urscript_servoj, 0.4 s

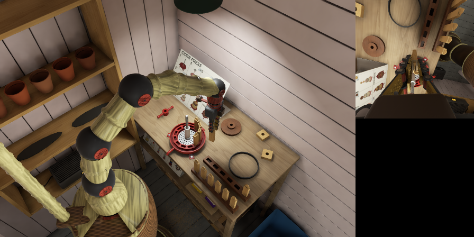R joints 59 12 33 82 -1 53 70, 330 -505 269, -2 1 -100, -78 62 2, 13. Torso joints 435. Base. Camera -497 -314 1442, 61 -2 -79, -9 -99 -5
servoj([1.0307, 0.2079, 0.5812, 1.4391, -0.0142, 0.9240, 1.2218])
rq_move(230)
set_torso([0.435])
set_base([0.000, 0.000, 0.0000])

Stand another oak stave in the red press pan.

servoj([0.8354, 0.2432, 0.5338, 1.3748, 0.0034, 0.9940, 1.2581])
rq_move(255)
set_base([0.000, 0.000, 0.0001])
